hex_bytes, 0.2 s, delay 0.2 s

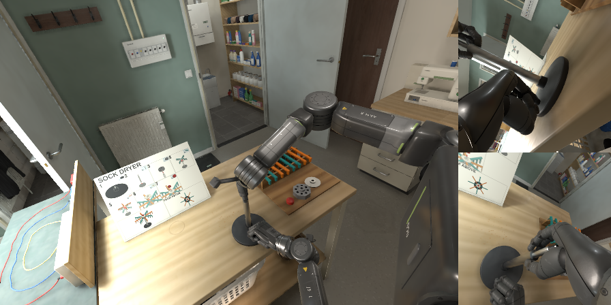R -26 560 532, 0 100 0, -15 0 99, 16, tips 17 32 124, 24 63 125, 6 63 125, -10 43 56, -22 41 51. L -15 738 479, -64 74 19, 37 52 -77, 0, tips 21 -44 80, 17 -51 125, 6 -43 75, -10 -40 66, -22 -38 60. Base. Camera 758, -8 56 82, 99 15 0

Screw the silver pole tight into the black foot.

7F88098047FE7F72D9C3A7FF7E58017FF81E80280081A8028008008008008008008057FF7FC800800800FFF800800800800800800800800800800800800800800800800800800
